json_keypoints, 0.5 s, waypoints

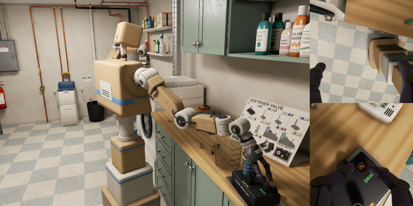R 201 -886 97, 17 -52 -84, -95 -31 0, 23, tips 0 -20 146, 0 20 147. L 365 366 276, 0 0 -100, 0 -100 0, 126, tips 0 75 146, 0 -74 147. Base. Camera -600 -1337 642, 51 82 -26, 85 -53 -2
{"right": {"points": [181.0, -823.3, 197.5, 221.7, -878.8, 96.8, 180.5, -892.2, 96.9], "thumb": [0.0, -20.2, 146.4], "index": [0.0, 19.7, 146.8]}, "left": {"points": [365.6, 366.2, 396.1, 365.4, 293.3, 275.9, 365.5, 439.4, 276.2], "thumb": [0.0, 74.6, 146.0], "index": [0.0, -74.0, 146.6]}, "base": [0.0, 0.0, 0.000]}

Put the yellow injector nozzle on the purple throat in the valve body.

{"right": {"points": [168.4, -732.6, 335.8, 212.9, -785.0, 234.9, 171.8, -801.4, 235.0], "thumb": [0.0, -20.8, 146.4], "index": [0.0, 20.8, 146.8]}, "left": {"points": [365.5, 366.9, 395.9, 365.3, 293.9, 275.9, 365.3, 440.0, 276.0]}, "base": [0.0, -0.1, 0.000]}
